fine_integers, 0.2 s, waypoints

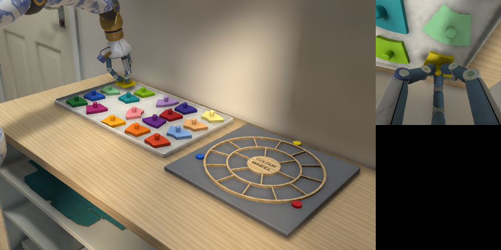R 730 162 43, 21 -1 -98, 23 97 4, 9, tips 0 -13 146, 11 6 145, -10 6 146. Base. Camera -126 -936 543, 66 61 -44, 69 -73 3
73001,16199,4337,3530,29130,287,861,0,-1320,14552,1084,626,14537,-961,576,14569,0,0,0

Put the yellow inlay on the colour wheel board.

72992,14722,7505,3657,29115,272,0,0,-399,14079,-3,19,13848,226,-117,13873,10,20,-4
